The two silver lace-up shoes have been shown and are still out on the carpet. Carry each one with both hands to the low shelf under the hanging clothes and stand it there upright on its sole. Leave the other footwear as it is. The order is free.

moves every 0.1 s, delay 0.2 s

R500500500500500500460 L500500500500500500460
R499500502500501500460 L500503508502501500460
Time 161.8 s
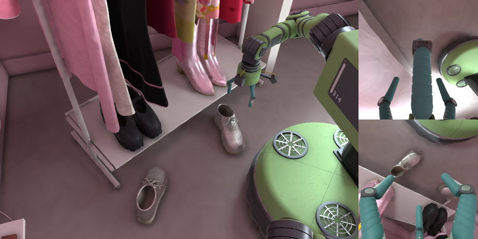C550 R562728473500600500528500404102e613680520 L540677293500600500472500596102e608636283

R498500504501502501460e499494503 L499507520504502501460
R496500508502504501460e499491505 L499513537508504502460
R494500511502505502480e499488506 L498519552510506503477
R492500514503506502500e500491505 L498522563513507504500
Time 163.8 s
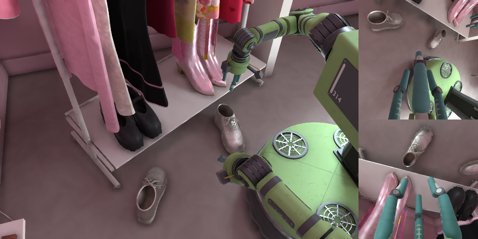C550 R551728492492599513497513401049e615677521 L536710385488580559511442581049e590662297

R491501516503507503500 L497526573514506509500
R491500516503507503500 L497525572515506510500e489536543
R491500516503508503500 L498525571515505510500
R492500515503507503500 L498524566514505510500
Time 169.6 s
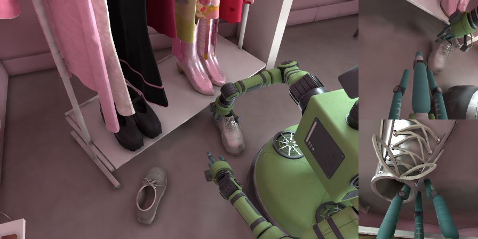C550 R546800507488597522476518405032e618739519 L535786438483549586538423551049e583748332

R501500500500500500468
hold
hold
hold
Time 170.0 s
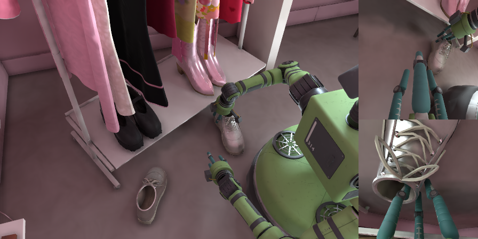C550 R546800507487597521476518405029e618739519 L535786438483549586538423551049e583748332

hold
hold
hold
hold
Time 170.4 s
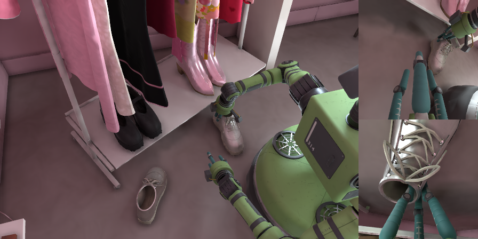C550 R546799507489597522476519405016e618739519 L535786438483549586538423551049e583748332

hold
R498501499500499503500
R498502494500493503500
R499502488500486503500
R500502480500477502500
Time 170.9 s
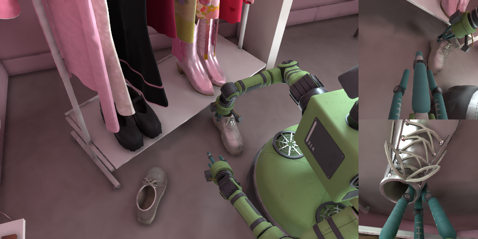C550 R546799507489597521477519405015e618739519 L535786438483549586538423551049e583748332

R501503473499470502500e506489505
R503504469498465501500e506486507
R505505467498462501500e506484507 L500501500500499500500
R507505467498461500500
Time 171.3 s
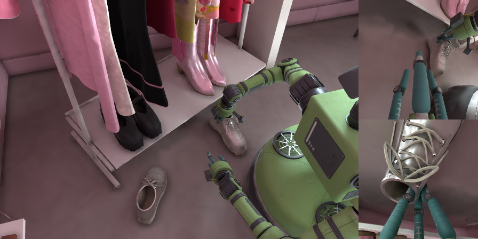C550 R545799501483597520498520402013e618737520 L535786438483549586538423551049e583748332

R507504468498461500500e508492503 L500501500
R508505470498460499500e508496501
R509505471498460500500e511502497 L500501501
R509505473499460500500e511502497 L500501501
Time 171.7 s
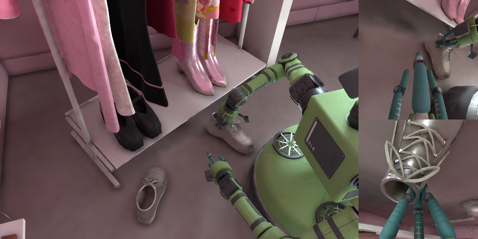C550 R547799492477597511537519409013e618732522 L535786438482549586537423551049e583748332

R509504474498460500500e512504496
R508504476498460500500e509502498 L500502501
R507504476498459500500e504498501
R506504477498459500500e502498501 L500502501
